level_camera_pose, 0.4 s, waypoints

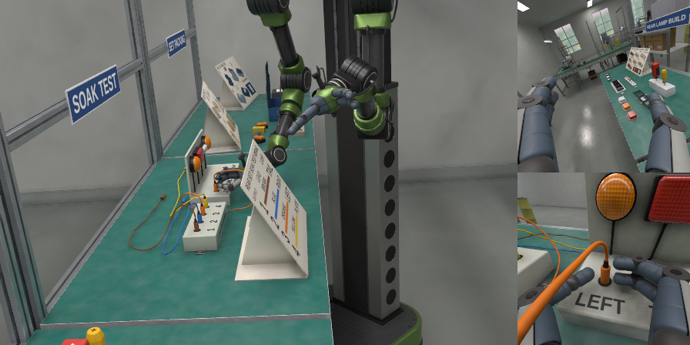R -209 689 1927, -98 18 -11, -13 -12 98, 23, tips 0 -21 130, 12 20 130, -12 19 131. L 112 303 1235, -22 7 -97, -87 43 23, 126, tips 0 75 145, 12 -74 147, -12 -74 147. Base. Camera 1556, -3 32 95, 100 9 0
R448672732402518489487488598023t500500500i500500500m500500500 L528576559478507403413543523126t500500500i500500500m500500500 B500500500

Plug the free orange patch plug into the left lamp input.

R450664727404525490489497599024 L528576559477508403413543524126
